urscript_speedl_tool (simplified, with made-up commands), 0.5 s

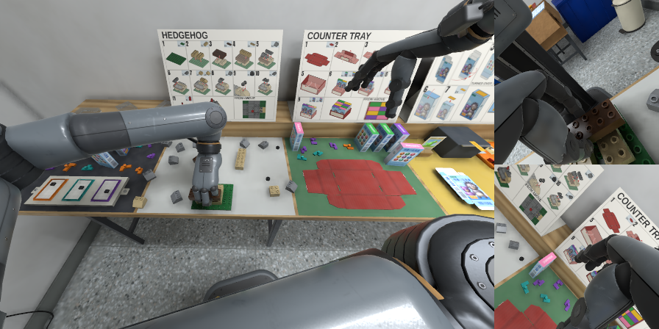R 280 193 355, 0 100 0, -25 0 97, 96, tips 17 -13 122, 29 106 123, 6 107 125, -18 107 121. L -123 443 250, -3 100 -1, 2 1 100, 26, tips 17 -23 123, 25 -66 125, 6 -66 124, -13 -42 56. Head -14 51. Camera 498, 0 77 63, 100 0 0

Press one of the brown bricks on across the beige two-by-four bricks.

right: speedl(in_tool([0.000, 0.000, 0.000, 0.00, 0.00, 0.00]), a=5)
right: rq_move(0)
right: set_thumb([0.000, 0.000, 0.000])
right: set_index([0.000, 0.000, 0.000])
right: set_middle([0.000, 0.000, 0.000])
right: set_ring([0.000, 0.000, 0.000])
left: speedl(in_tool([-0.001, 0.001, 0.016, 0.00, 0.00, 0.00]), a=5)
left: rq_move(226)
left: set_thumb([0.002, -0.007, -0.003])
left: set_index([0.000, 0.003, -0.002])
left: set_middle([0.000, 0.002, -0.002])
left: set_ring([0.000, -0.002, 0.000])
set_head([0.00, 0.00])
